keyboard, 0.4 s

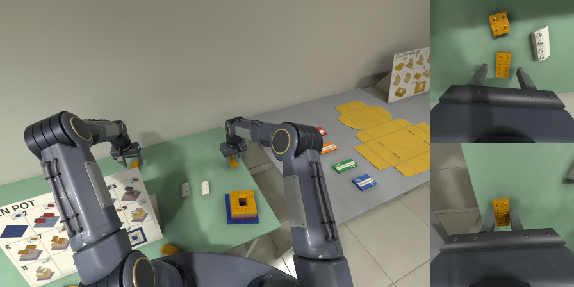R 82 719 539, 0 100 0, -94 0 -35, 30. L -389 717 517, 0 100 0, -98 0 -18, 66. Base. Camera 759, 0 74 67, 100 0 0

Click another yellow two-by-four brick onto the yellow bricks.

R> d26 r51 s86 e8 x30
